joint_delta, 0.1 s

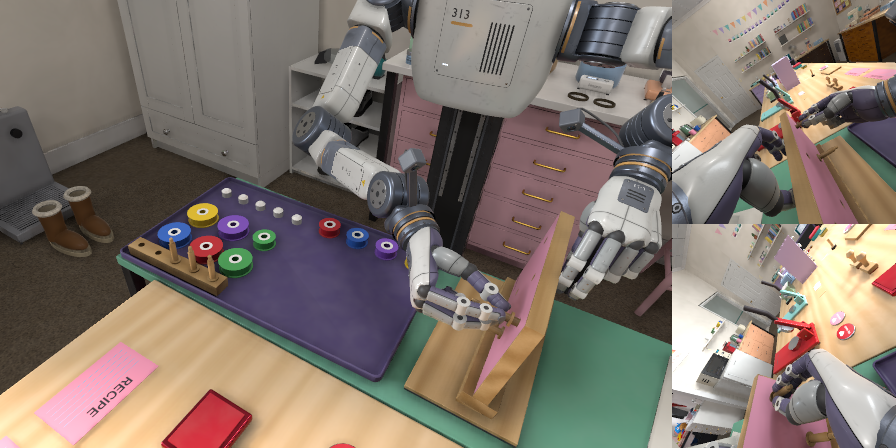R joints 48 6 -53 76 24 -25 116, 682 160 154, 19 98 -6, 95 -19 -25, 0, tips 15 37 124, 24 55 126, 6 48 125, -10 42 60, -22 41 55. L joints 110 63 -119 119 40 -43 81, 587 237 162, 28 -16 -95, -96 4 -29, 46, tips 15 -16 124, 24 -77 125, 7 -77 125, -10 -40 66, -21 -39 59. Torso joints 645. Base. Camera 1086 122 535, -73 -31 -60, -43 90 6

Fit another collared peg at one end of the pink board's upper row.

R500489502490494501499501t501504499i499495498m500500500l500500500 L500500500500500500500499t500501500i500500500m500500500r500500500l500500499 B500500500
